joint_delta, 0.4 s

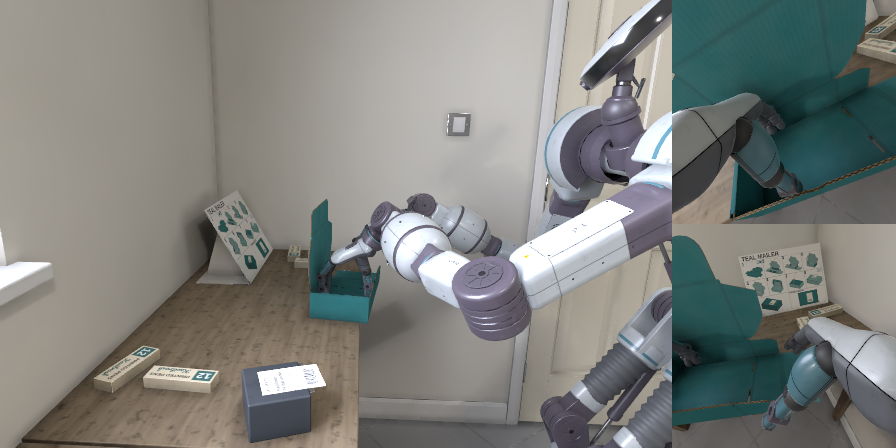R joints 20 29 25 119 45 -70 41, 626 -447 867, 33 52 -79, 84 -53 0, 119, tips 22 -13 152, 30 128 154, 6 130 155. L joints 88 11 -78 95 28 -79 72, 718 -215 838, -1 -9 -100, -99 17 -1, 99, tips 21 1 154, 30 -118 155, 6 -118 155. Torso joints 441. Base. Camera 794 1027 1333, -3 -97 -24, -100 3 1

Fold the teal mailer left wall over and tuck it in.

R494490493475498528479500t500500500i500501500m500500500 L479497487467477539500501t500501500i500500500m499499500 B500500500
